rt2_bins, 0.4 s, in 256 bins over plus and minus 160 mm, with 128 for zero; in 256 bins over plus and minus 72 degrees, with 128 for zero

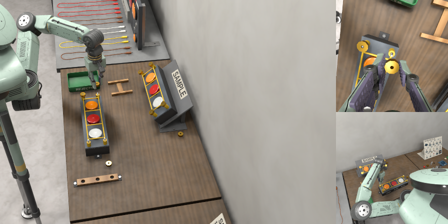R 553 -28 155, 0 0 -100, 100 -5 0, 24. Base. Camera -49 -1414 1423, 43 58 -70, 83 -55 6

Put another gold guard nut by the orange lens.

0 127 128 99 128 128 128 221 128 128 128
